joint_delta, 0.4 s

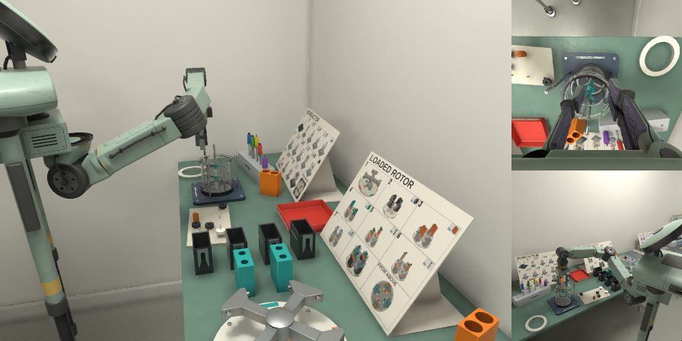R joints 33 114 -79 96 -65 97 -93, 686 168 203, 0 0 -100, 33 94 0, 40. Torso joints 617. Base. Camera 167 -1134 624, 47 81 -36, 86 -51 -3

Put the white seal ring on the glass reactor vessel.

R363464473468458492589500 T501 B500500500
